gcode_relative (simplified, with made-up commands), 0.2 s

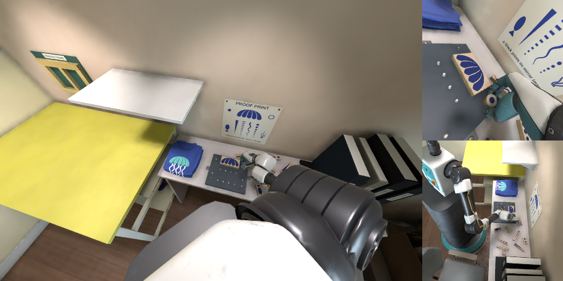R 283 -457 30, 1 3 -100, 95 -32 0, 25, tips 17 23 124, 24 63 125, 6 64 124, -10 43 56, -22 42 51. Base. Head -34 52. Camera 54 -47 805, 51 -35 -79, -57 -82 0

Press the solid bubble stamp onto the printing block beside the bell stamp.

G91 G1 X0.7 Y-0.1 Z4.8 A0.0 B0.0 C0.0 S38.6
M100 (thumb) -0.7 -4.3 0.2
M100 (index) 0.0 7.9 0.0
M100 (middle) 0.4 6.4 1.2
M100 (ring) 0.3 -1.7 2.3
M100 (little) -0.6 -1.5 1.5
